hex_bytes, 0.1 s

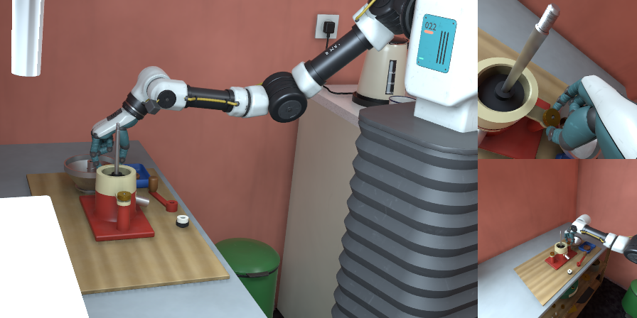R -259 607 1612, 0 100 0, -97 0 -26, 15, tips 13 26 124, 17 66 125, 6 45 63, -10 43 56, -22 42 51. Base. Camera 714, 3 33 94, 100 -8 0

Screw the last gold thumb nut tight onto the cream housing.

800800800800800800B328127EA80180080080080080D80D8007F3833800800826800800800
